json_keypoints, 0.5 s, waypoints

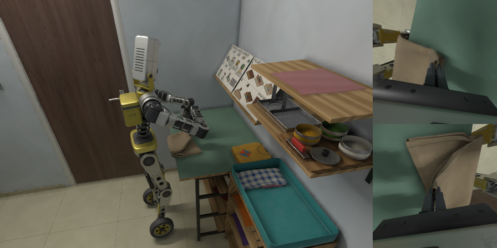R 335 -13 882, -17 0 -99, -99 0 17, 5. L 342 121 881, -17 0 -98, 98 0 -17, 4. Base. Camera -97 -1304 1826, 25 81 -53, 94 -32 -5
{"right": {"points": [355.6, -13.1, 999.9, 347.4, -12.8, 879.5, 322.5, -12.8, 883.9]}, "left": {"points": [362.9, 121.0, 999.3, 353.7, 120.6, 879.0, 330.5, 120.6, 883.1]}, "base": [0.0, 0.0, 0.000]}

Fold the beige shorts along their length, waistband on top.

{"right": {"points": [363.5, -13.1, 995.2, 349.3, -12.6, 875.6, 329.7, -12.6, 879.6]}, "left": {"points": [370.4, 120.1, 995.0, 356.1, 120.0, 875.4, 336.5, 119.9, 879.4]}, "base": [-0.2, 0.0, 0.000]}
